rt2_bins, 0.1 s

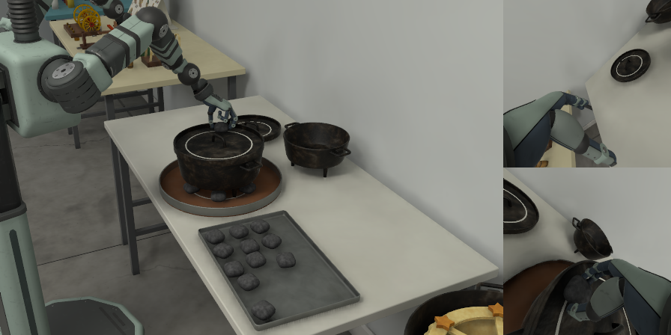R 594 -99 908, 0 0 -100, 77 -64 0, 45, tips 12 10 105, 20 67 106, 6 67 105, -8 36 47. L 571 324 1051, 1 0 -100, -100 0 -1, 81, tips 12 10 103, 20 -88 105, 5 -90 106, -9 -34 55. Base. Camera -461 -1524 1675, 57 68 -46, 77 -64 0

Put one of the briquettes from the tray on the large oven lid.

0 123 119 137 128 127 125 67 128 126 128 128 131 128 128 131 128 128 127 130 128 128 128 128 128 128 0 128 128 128 128 128 128 128 128 128 128 128 128 128 128 128
